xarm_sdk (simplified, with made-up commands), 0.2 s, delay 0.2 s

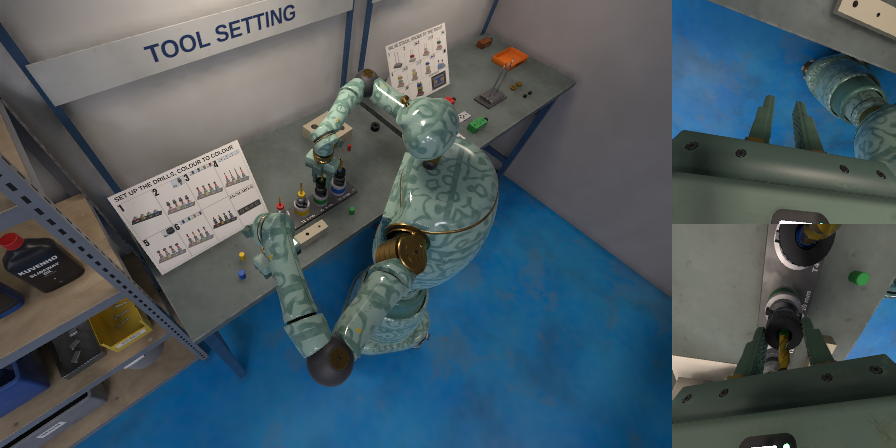R 403 -80 129, 0 0 -100, -99 10 0, 42. L 353 354 242, 0 0 -100, -43 -90 0, 24. Base. Camera 133 690 1069, 14 -54 -83, -94 -34 7
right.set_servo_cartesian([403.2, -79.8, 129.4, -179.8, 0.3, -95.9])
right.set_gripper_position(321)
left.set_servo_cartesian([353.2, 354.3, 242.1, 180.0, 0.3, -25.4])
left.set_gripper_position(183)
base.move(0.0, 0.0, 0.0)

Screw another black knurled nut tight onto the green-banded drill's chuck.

right.set_servo_cartesian([403.7, -79.7, 129.0, -179.8, 0.4, -150.3])
right.set_gripper_position(244)
left.set_servo_cartesian([353.1, 354.1, 242.1, 180.0, 0.3, -25.4])
base.move(-0.2, -0.2, 0.0)
